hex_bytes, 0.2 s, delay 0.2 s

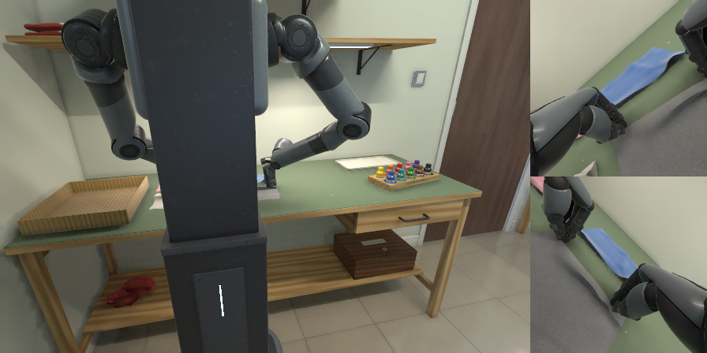R 12 467 1123, 0 100 1, -39 -1 92, 0, tips 15 43 123, 24 49 125, 6 49 125, -13 48 121. L -168 467 1107, 1 100 1, 14 0 -99, 0, tips 16 -45 123, 24 -52 125, 6 -48 124, -13 -47 121. Base. Camera 489, -1 36 93, 100 2 0

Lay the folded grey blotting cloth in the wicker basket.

7FF7FC7C3800800800FFF7CB68D8BD80C8CF8658008878428068188008018047D2800800800FFF800800800800800800800800800800800800800800800
